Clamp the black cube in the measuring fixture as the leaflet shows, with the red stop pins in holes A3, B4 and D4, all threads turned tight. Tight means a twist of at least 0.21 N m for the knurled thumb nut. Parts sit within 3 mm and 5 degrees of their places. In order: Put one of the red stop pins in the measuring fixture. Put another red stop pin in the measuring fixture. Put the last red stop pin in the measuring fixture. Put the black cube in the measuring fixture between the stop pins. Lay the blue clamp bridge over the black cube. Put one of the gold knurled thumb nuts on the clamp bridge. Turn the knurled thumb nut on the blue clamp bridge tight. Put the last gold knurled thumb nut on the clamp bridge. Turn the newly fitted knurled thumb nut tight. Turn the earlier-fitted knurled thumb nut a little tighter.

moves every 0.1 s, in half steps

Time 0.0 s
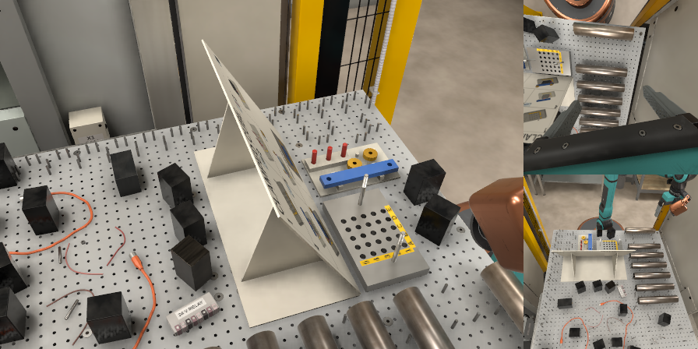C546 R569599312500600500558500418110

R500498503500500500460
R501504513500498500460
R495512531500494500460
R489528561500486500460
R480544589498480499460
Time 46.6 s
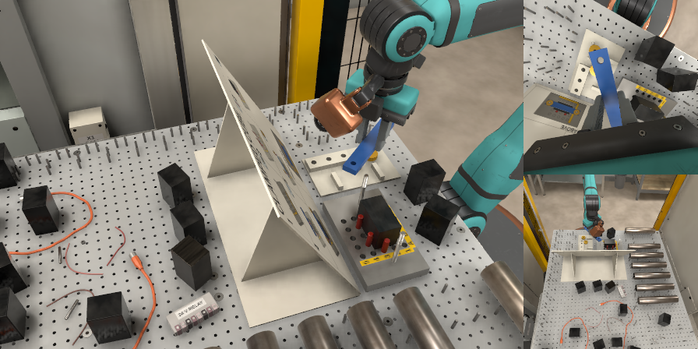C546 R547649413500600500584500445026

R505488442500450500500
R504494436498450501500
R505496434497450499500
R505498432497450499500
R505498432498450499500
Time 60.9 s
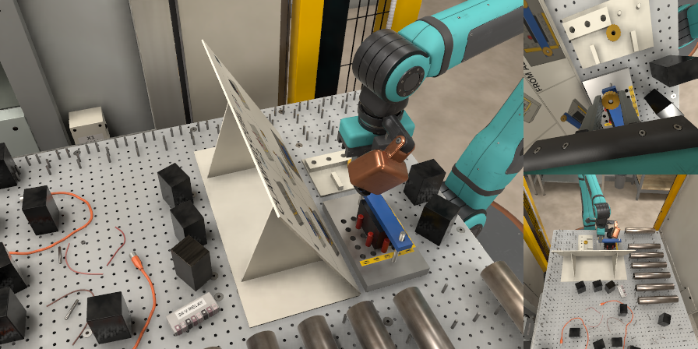C546 R544656399501600500597499523029

R500500500500646502500
R500500500500646502500
R500500500500644500500
R500500500500644500500
R500500500500644500500
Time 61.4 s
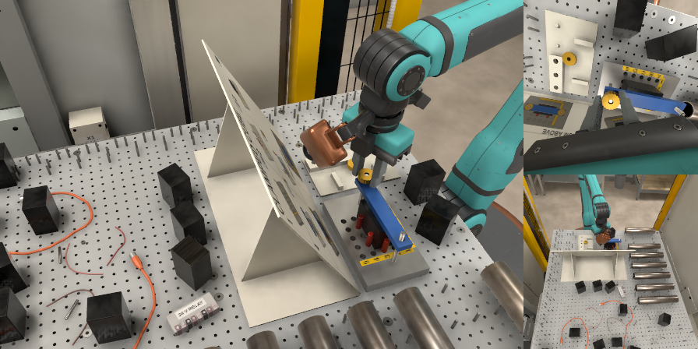C546 R544657399500600499560499420029

R500500500500644500500
R500500500501644498500
R498500499501644498500
R498500500502644498500
R498500500502646500500
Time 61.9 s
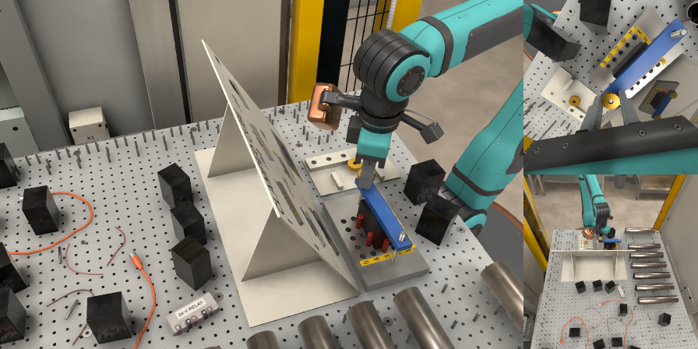C546 R544657399501600499461500408029

R498500501502646499500
R500498500500646500500
R500498500500644500500
R500498500500644500500
R500498500500644500500
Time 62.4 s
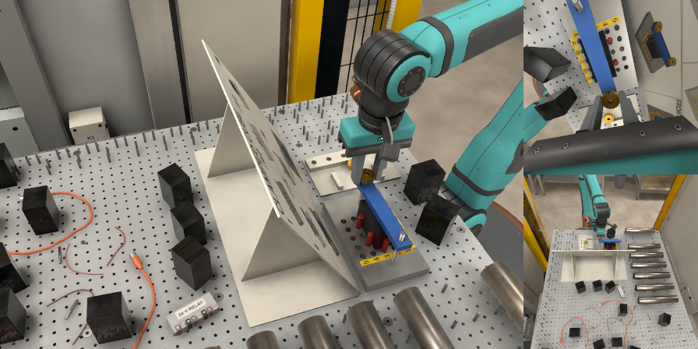C546 R544657399500600500403500477029

R500498500500644500500
R500498500500644500500
R500498500500636498500
R500498500499598498500
R500498500499554498500
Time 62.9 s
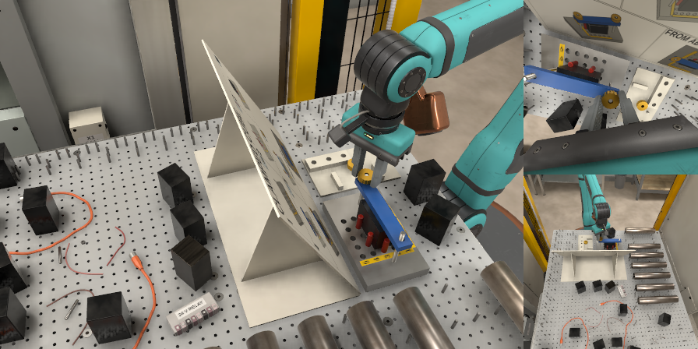C546 R544657399500600500427500569029

hold
hold
hold
hold
R500502500500498500510
R500504500500492500500
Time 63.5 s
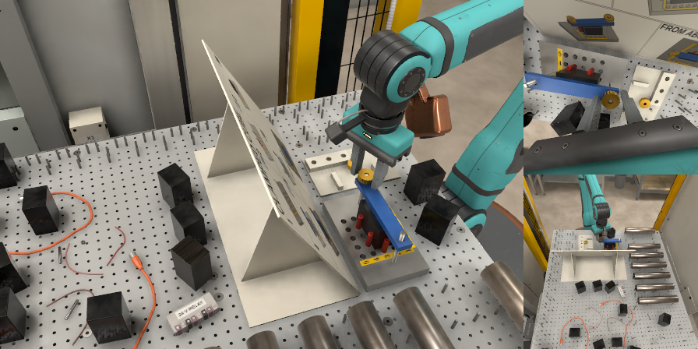C546 R544657399500600500433500574039

R500504500500452500500
R501502501499408501500
R501500501499372501500
R501498502498358501500
R500498500500356500500
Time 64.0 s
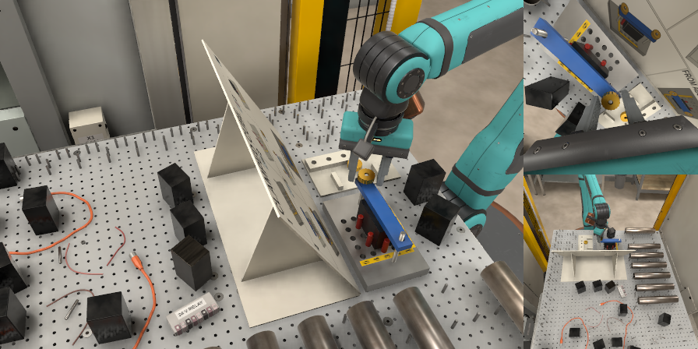C546 R544657399500600499401500512039

R500498500500356500500
R502498500500356502500
R502498500500356502500
R502498501499354502500
R502498501500356503500
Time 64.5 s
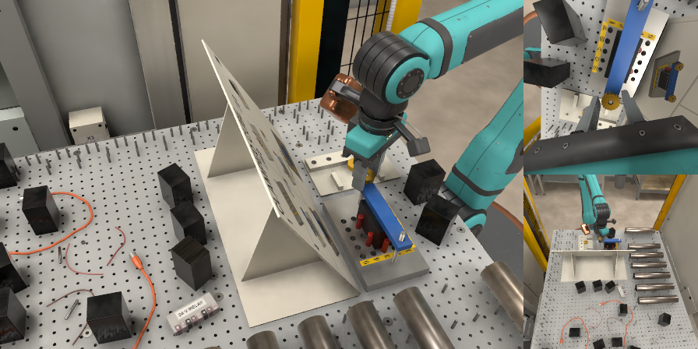C546 R544657399500600499432500427039

R501498501500356503500
R501498502499356503500
R501498502500356500500
R500500500500356500500
R502500500500356500500
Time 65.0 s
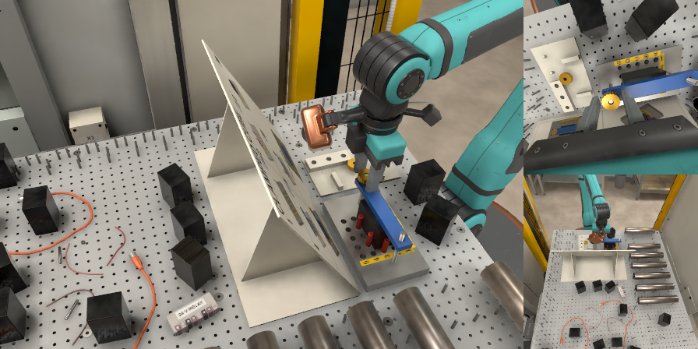C546 R544657399500600500539500408039

R502498501500354500500
R502498501499354502500
R502498501499356502500
R501498502498356501500
R501498502500356500500
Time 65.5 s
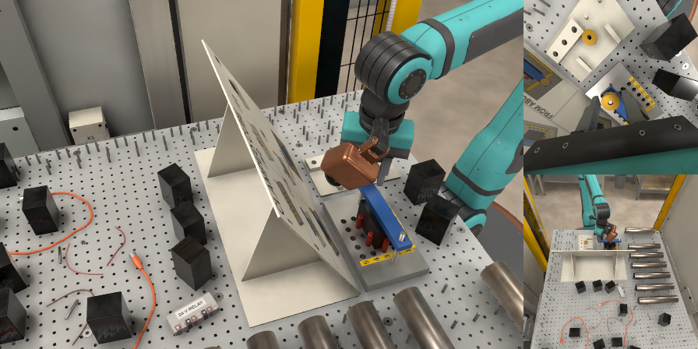C546 R544657399500600500597500477039

R500498500500356500500
R500500500500356500500
R500500500500356500500
R502498501500356500500
R502498501500356500500
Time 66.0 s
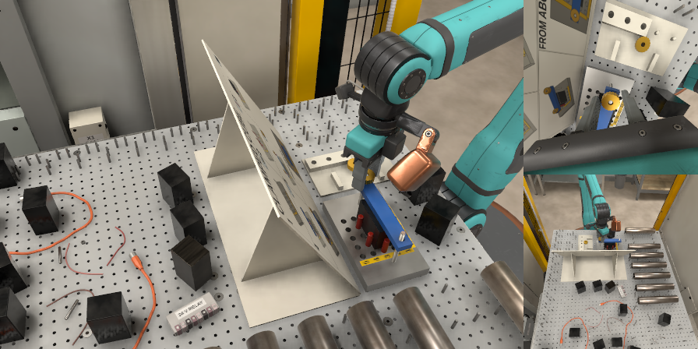C546 R544657399499600499560501580039

R501498501500356500500
R500498500502354499500
R500498500502362499500
R500498500502402500500
R502500500500448500500
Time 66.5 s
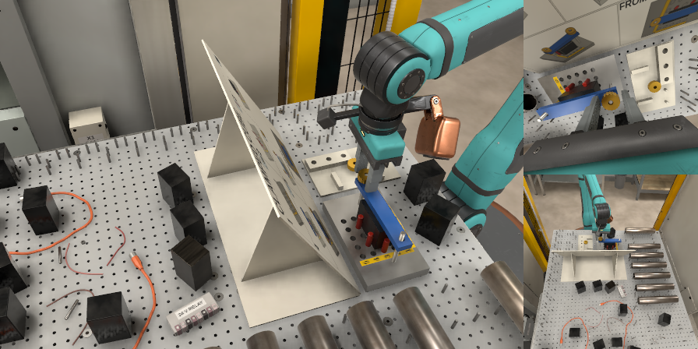C546 R544657399500600500476500597039

hold
R502498501500496500461
hold
hold
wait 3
R500498500500548500500
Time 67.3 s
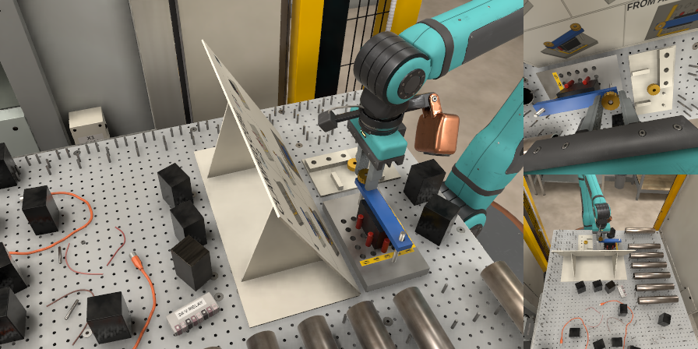C546 R544657399500600500469500595029

R500498500500594500500
R500498500500632500500
R500498500500642500500
R500498502500644500500
R501498502500644500500
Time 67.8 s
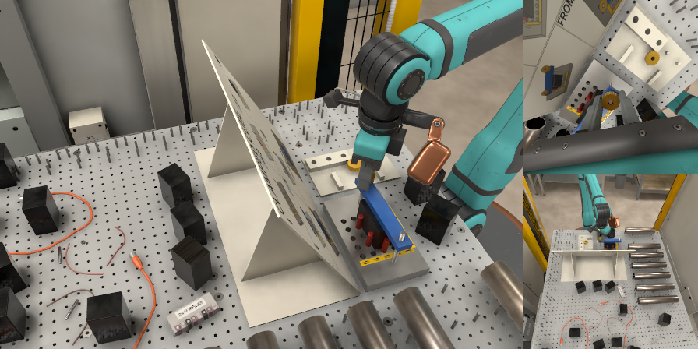C546 R544658399500600500549500587029

R501498502500644500500
R501498502500644500500
R502498501500644500500
R502498501500644500500
R502498500500646500500
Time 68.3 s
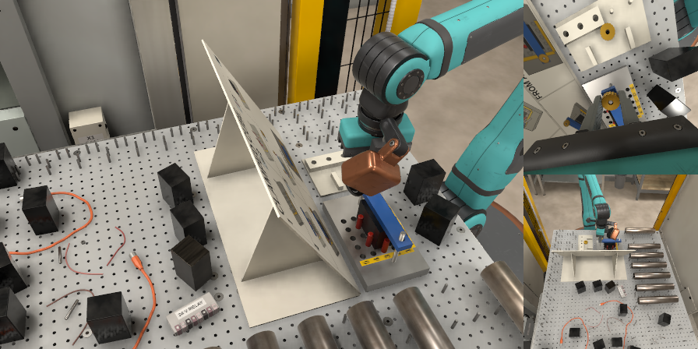C546 R544658399501600500600499502029

R500498502500646500500
R500498502500644500500
R501498502502644499500
R501498502502644499500
R501496501501644499500
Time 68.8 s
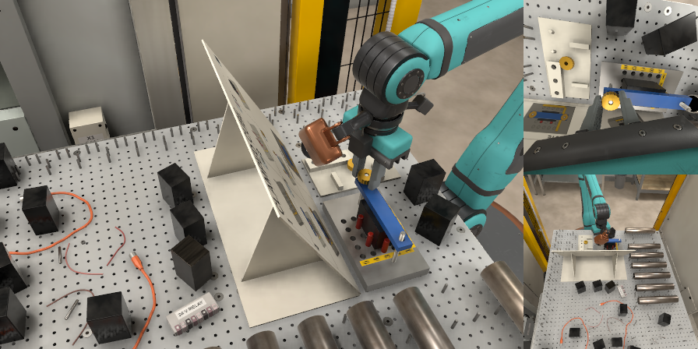C546 R544658399500600499560499420029

R502496501500644500500
R502496501502644501500
R502496500502646500500
R500496502502646500500
R501498502499646498500
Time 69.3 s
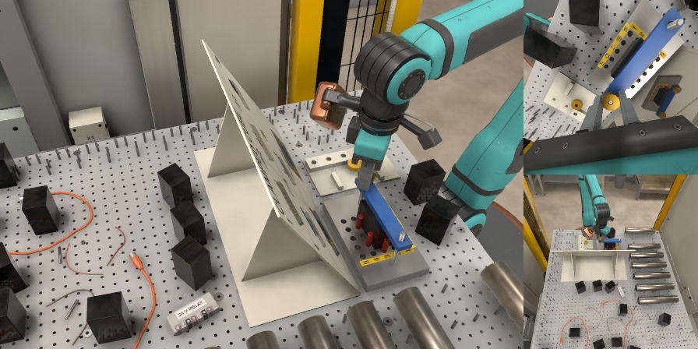C546 R544658399500600500451500413029

R501496502499644498500
R501496502500644500500
R502496501501644498500
R502496501501644498500
R501496502500644498500
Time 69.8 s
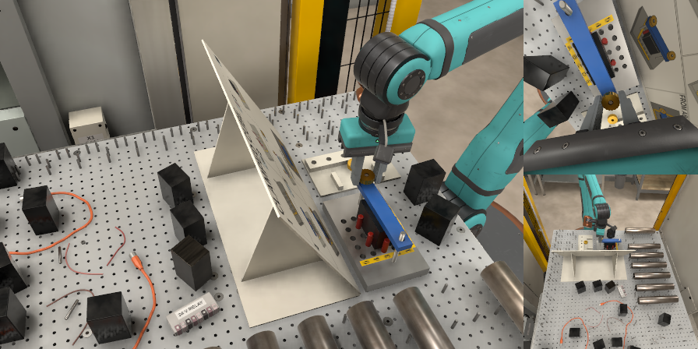C546 R544658399500600500400500498029

R502496502500644498500
R500496502500638498500
R501496502499600498500
hold
R501496501
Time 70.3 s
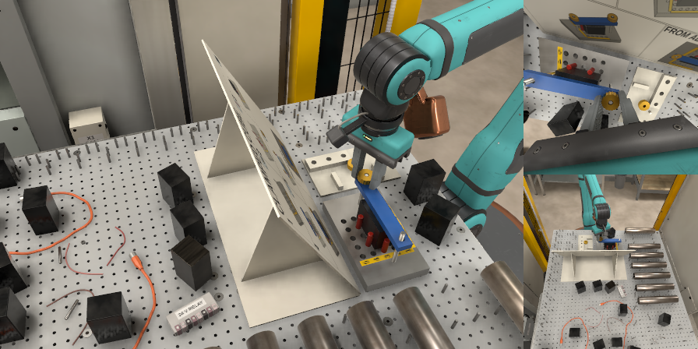C546 R544658399500600500432500573029

hold
R501496501500500500500
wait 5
R501494501
hold
hold
R501494501500454500510
R501494501500408500500
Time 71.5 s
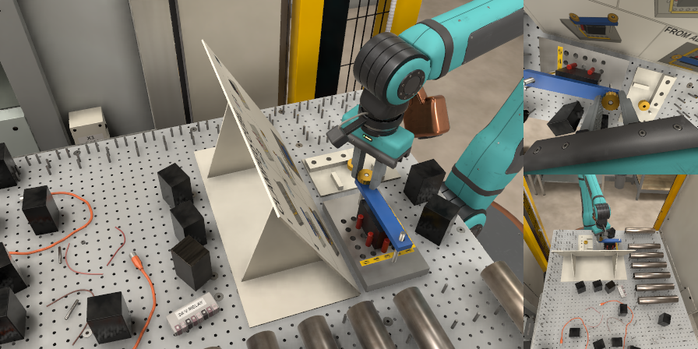C546 R544658399500600500425500566037

R501494501500368500500
R501498502500358500500
R501500502500356500500
R502498502500356500500
R502498500500354502500
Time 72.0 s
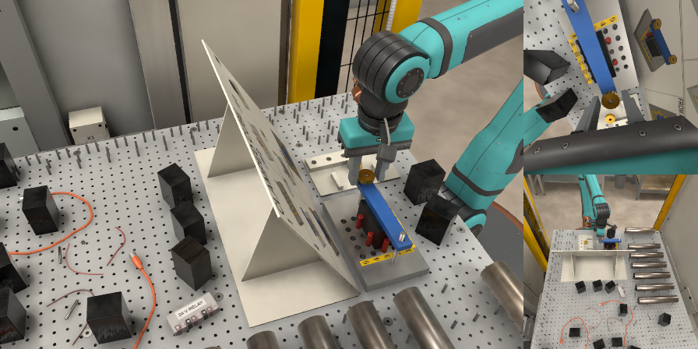C546 R544657399501600500404501471039

R502498500500354502500
R500498500499354502500
R502498501499356502500
R501498501499356501500
R501500502500356500500
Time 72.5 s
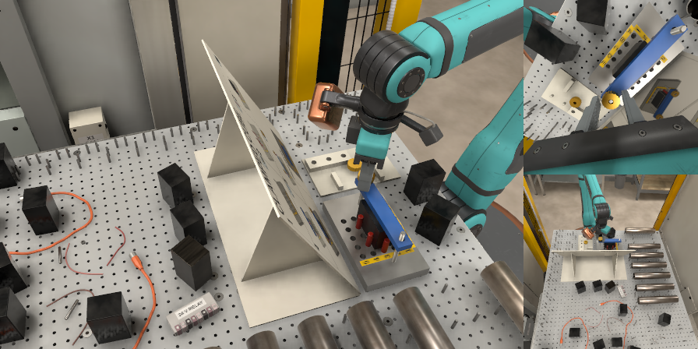C546 R544657399500600499478500403039

R501500502501356502500
R500500500500356502500
R502498500498356502500
R502498501498356499500
R502498501500356500500
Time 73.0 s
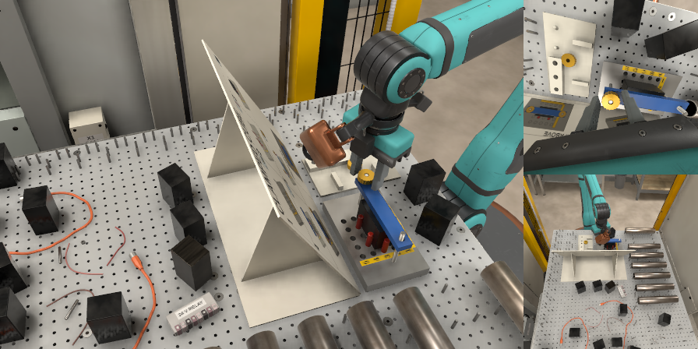C546 R544657399500600500566500425039

R500498500500356500500
R500498500498356501500
R501498502498356501500
R500498502500356500500
R502498502500354500500
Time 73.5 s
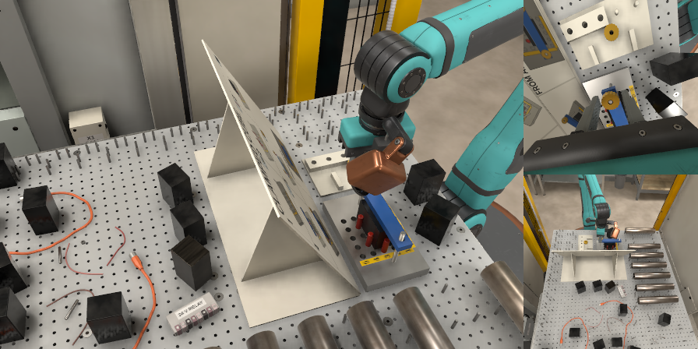C546 R544657399500600500598500519039

R500498500500354500500
R500498500500356500500
R500498500500356500500
R501500501500356500500
R501500502500356500500
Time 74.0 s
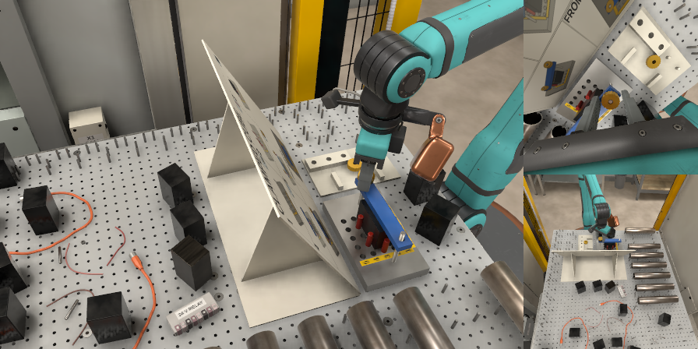C546 R544657399500600499523501597039

R503500501500364500500
R500498500500402500500
R500498500500446500500
hold
R502498501502496501462
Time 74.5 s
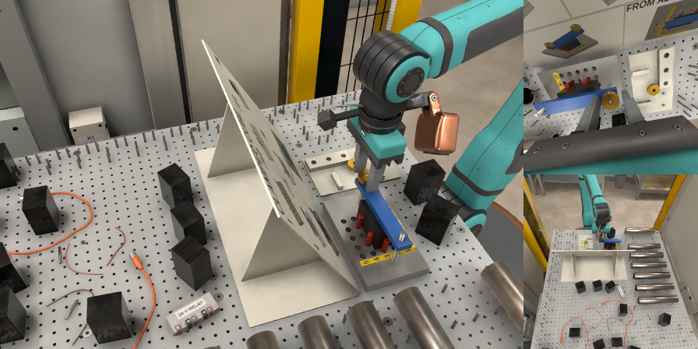C546 R544657399500600499469501595039

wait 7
R501500503
hold
hold
R501500503500548500500
R501500503500594500500
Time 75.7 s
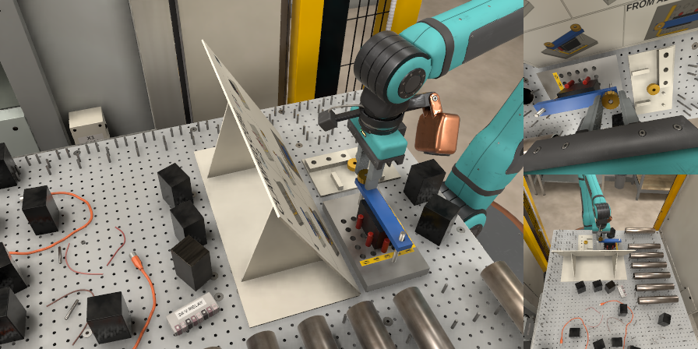C546 R544657399500600500473500596029

R499500502500632500500
R500500502500642500500
R500500502500644500500
R501500502500646500500
R501500502500646500500
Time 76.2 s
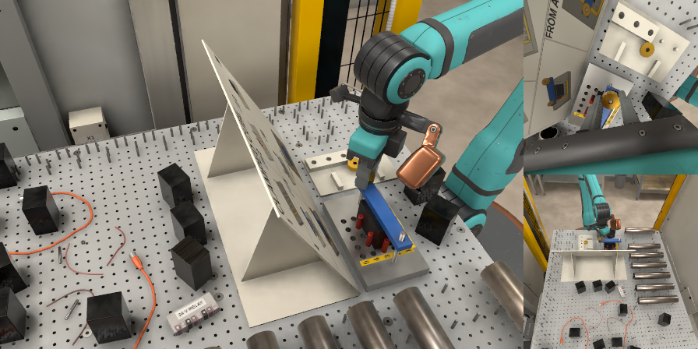C546 R544657399500600500565500576029

R501500502500646500500
R500500503500646500500
R501500503500646500500
R501500502500646500500
R502500502500646500500
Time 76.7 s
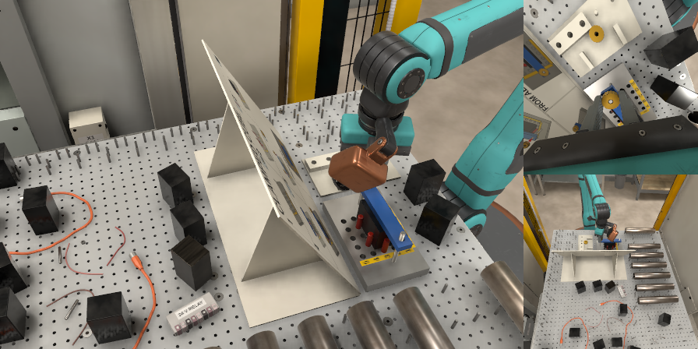C546 R544657398500600499598500481029

R500500502500646500500
R501500502500646500500
R501500502502646499500
R501500501501646499500
R502500501501644498500
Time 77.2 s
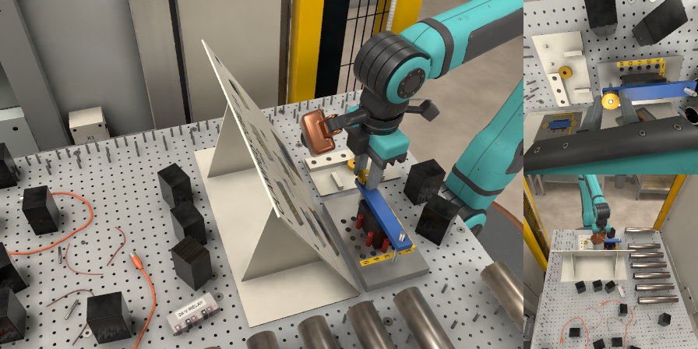C546 R544657399500600500532500405029

R501500503500644500500
R502500502500644500500
R502500502500646500500
R502500501499644498500
R501500502499644498500
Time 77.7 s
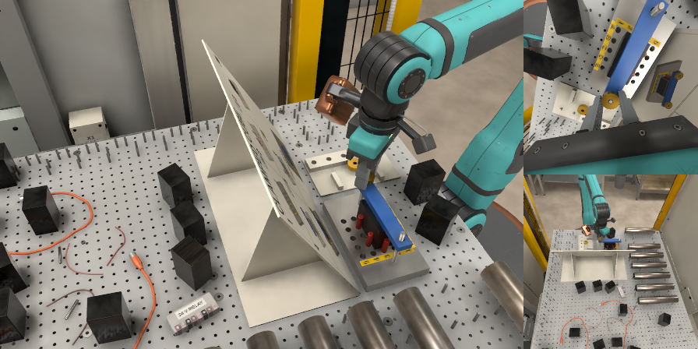C546 R544657399500600500443499418029

R501498502499644498500
R502498501501646498500
R502498501501646498500
R502498500500644498500
R502498502500644498500
